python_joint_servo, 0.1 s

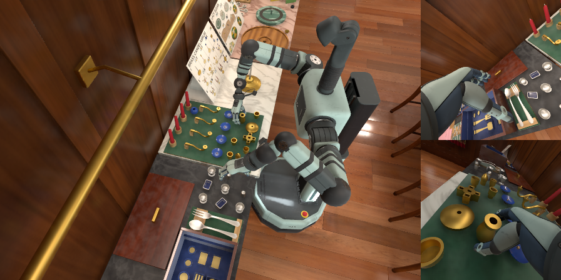R joints 110 4 -24 109 -64 -6 -55, 373 -151 32, -35 23 -91, 55 83 0, 54, tips 13 6 105, 20 73 105, 5 72 105, -8 34 56. L joints 170 71 47 115 84 -11 -50, 423 370 355, 0 0 -100, -100 -1 0, 81, tips 13 10 103, 18 -89 104, 3 -89 105, -11 -90 102. Torso joints 718. Base. Camera 465 883 1344, 5 -56 -83, -100 -6 -2
right.servo_j([1.918, 0.062, -0.411, 1.899, -1.123, -0.106, -0.967])
right.gripper.move(0.054)
right.move_thumb(0.013, 0.006, 0.105)
right.move_index(0.020, 0.073, 0.105)
right.move_middle(0.005, 0.072, 0.105)
right.move_ring(-0.008, 0.034, 0.056)
left.servo_j([2.975, 1.232, 0.827, 2.004, 1.460, -0.196, -0.875])
left.gripper.move(0.081)
left.move_thumb(0.013, 0.010, 0.103)
left.move_index(0.018, -0.089, 0.104)
left.move_middle(0.003, -0.089, 0.105)
left.move_ring(-0.011, -0.090, 0.102)
torso.move(0.718)
base.move(0.000, 0.000, 0.000)

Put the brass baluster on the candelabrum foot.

right.servo_j([1.917, 0.063, -0.411, 1.900, -1.122, -0.102, -0.965])
right.gripper.move(0.052)
right.move_thumb(0.013, 0.007, 0.105)
right.move_index(0.020, 0.071, 0.105)
right.move_middle(0.005, 0.070, 0.105)
right.move_ring(-0.009, 0.034, 0.056)
